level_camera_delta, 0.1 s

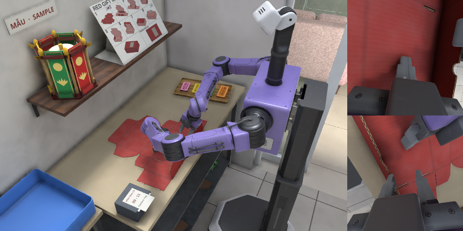R 27 1054 1159, -28 95 15, -79 -32 53, 40. L -41 1127 1136, 50 84 20, 80 -37 -47, 0. Base. Camera 1947, -2 63 78, 100 3 0

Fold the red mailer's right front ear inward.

R526484518490533496499 L502506499499500500500 B500500500
